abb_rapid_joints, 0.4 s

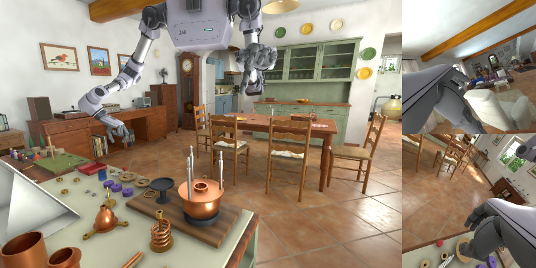R joints -21 39 98 71 -92 -118, 193 -398 196, 0 1 -100, -49 87 1, 34, tips 15 22 124, 23 71 125, 5 71 125, -11 40 66, -27 38 60. L joints -20 6 135 11 -35 12, 456 249 486, 66 -26 -71, -75 -13 -65, 96, tips 15 12 123, 26 -105 124, 5 -106 125, -16 -106 122, -40 -102 103. Torso joints 766. Base. Camera 997 291 467, -93 -28 -25, -29 96 -1
T_ROB_R: MoveAbsJ [-21.4,38.8,98.0,70.8,-91.9,-118.3], vmax, fine, tool0;
T_ROB_R: g_MoveTo 34.3;
T_ROB_R: Set_thumb [14.7,22.0,123.9];
T_ROB_R: Set_index [22.6,71.1,125.3];
T_ROB_R: Set_middle [5.0,71.4,124.9];
T_ROB_R: Set_ring [-11.3,40.1,66.0];
T_ROB_R: Set_little [-27.1,37.7,59.9];
T_ROB_L: MoveAbsJ [-20.0,5.9,134.7,11.4,-34.6,11.7], vmax, fine, tool0;
T_ROB_L: g_MoveTo 96.0;
T_ROB_L: Set_thumb [15.0,12.0,123.1];
T_ROB_L: Set_index [25.9,-105.4,124.4];
T_ROB_L: Set_middle [5.0,-106.2,125.3];
T_ROB_L: Set_ring [-16.1,-106.3,121.7];
T_ROB_L: Set_little [-39.7,-102.0,103.2];
Set_torso [766.2];
Set_base [0.0,0.0,0.0];

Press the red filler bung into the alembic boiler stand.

T_ROB_R: MoveAbsJ [-15.2,28.0,78.3,59.6,-88.6,-132.7], vmax, fine, tool0;
T_ROB_R: g_MoveTo 34.1;
T_ROB_R: Set_thumb [15.3,21.6,124.4];
T_ROB_R: Set_index [22.7,70.8,125.7];
T_ROB_R: Set_middle [5.0,70.8,125.3];
T_ROB_R: Set_ring [-11.3,39.9,66.5];
T_ROB_R: Set_little [-27.1,37.8,59.9];
Set_base [0.0,-0.1,0.0];
